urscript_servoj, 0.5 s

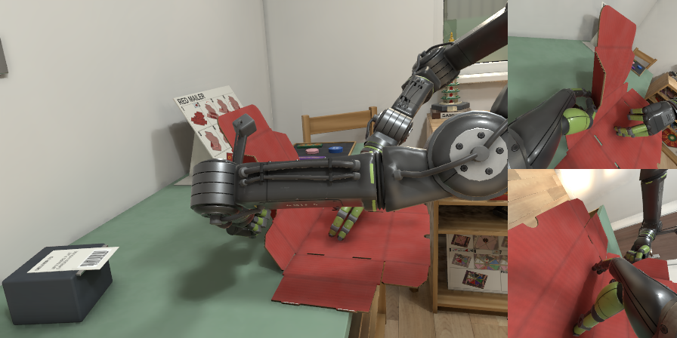R joints 58 33 -96 101 28 -31 0, 457 -10 795, 48 0 -88, 9 99 5, 96, tips 15 -15 122, 23 105 124, 6 106 125, -10 40 66, -21 38 60. L joints 45 16 -10 44 76 -89 -13, 540 143 868, -54 -66 -52, -83 53 19, 0, tips 32 -78 95, 30 -109 121, 6 -40 64, -10 -38 59, -22 -37 54. Torso joints 452. Base. Camera 327 803 1132, 35 -90 -25, -94 -34 -10
servoj([1.0149, 0.5842, -1.6780, 1.7651, 0.4885, -0.5341, 0.0058]) # right
rq_move(0) # right
set_thumb([0.015, -0.015, 0.122]) # right
set_index([0.023, 0.105, 0.124]) # right
set_middle([0.006, 0.106, 0.125]) # right
set_ring([-0.010, 0.040, 0.066]) # right
set_little([-0.021, 0.038, 0.060]) # right
servoj([0.7828, 0.2797, -0.1725, 0.7648, 1.3319, -1.5565, -0.2266]) # left
rq_move(255) # left
set_thumb([0.032, -0.078, 0.095]) # left
set_index([0.030, -0.109, 0.121]) # left
set_middle([0.006, -0.040, 0.064]) # left
set_ring([-0.010, -0.038, 0.059]) # left
set_little([-0.022, -0.037, 0.054]) # left
set_torso([0.452])
set_base([0.000, 0.000, 0.0000])

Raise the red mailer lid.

servoj([0.9933, 0.5787, -1.6868, 1.7345, 0.4813, -0.5129, 0.0047]) # right
rq_move(14) # right
set_thumb([0.026, 0.008, 0.127]) # right
set_index([0.027, 0.091, 0.127]) # right
set_middle([0.007, 0.106, 0.125]) # right
servoj([0.8685, 0.2576, -0.2581, 0.6651, 1.2738, -1.5934, -0.3923]) # left
set_thumb([0.033, -0.077, 0.095]) # left
set_index([0.029, -0.107, 0.122]) # left
set_little([-0.021, -0.037, 0.055]) # left
set_base([0.000, 0.000, 0.0002])
